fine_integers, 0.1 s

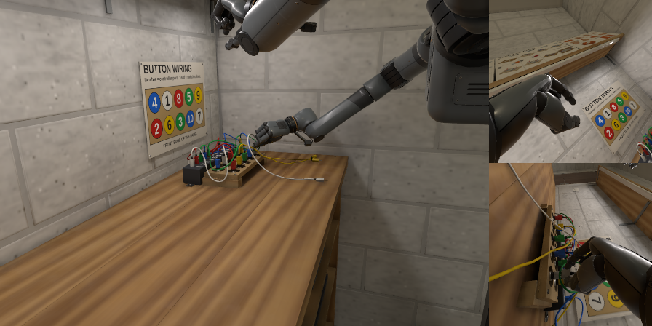R 673 -335 942, 80 14 -59, 13 91 39, 3, tips 13 33 123, 25 60 125, 6 45 63, -14 43 57. L 538 125 1293, 71 -41 -57, -49 29 -82, 12, tips 17 -27 123, 25 -66 125, 6 -43 74, -13 -40 66. Base. Camera 152 840 1226, 42 -87 -27, -90 -43 -2
67316,-33475,94221,3685,21947,3743,278,1341,3336,12295,2471,6045,12471,560,4483,6295,-1359,4321,5654,53752,12462,129313,-12119,21083,-11006,1167,1692,-2670,12333,2526,-6628,12504,560,-4347,7448,-1311,-4022,6632,0,0,0

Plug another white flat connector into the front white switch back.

67464,-33496,93818,3844,21867,4093,0,1741,4836,11795,2371,4545,11871,560,4507,6373,-1341,4246,5632,53837,12455,129272,-12125,21089,-11004,1213,1626,-2674,12333,2534,-6637,12508,560,-4348,7457,-1330,-4020,6642,-3,-1,5
